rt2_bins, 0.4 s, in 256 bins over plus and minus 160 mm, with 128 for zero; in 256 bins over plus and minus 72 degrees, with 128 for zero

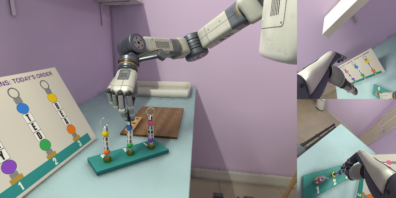R 474 -50 141, -1 -1 -100, 1 100 -1, 0, tips 15 43 123, 25 48 125, 6 51 125, -9 40 59, -21 39 53. L 624 -19 495, 0 0 -100, -100 0 0, 96, tips 15 12 123, 21 -106 124, 4 -106 125, -13 -107 122, -28 -104 102. Camera 281 565 364, 21 -94 -26, -98 -21 -2

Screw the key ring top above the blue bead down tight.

0 128 128 128 129 128 46 255 128 128 128 128 128 128 128 128 128 128 130 126 128 129 127 128 128 128 128 128 128 0 128 128 128 128 128 128 128 128 128 128 128 128 128 128 128
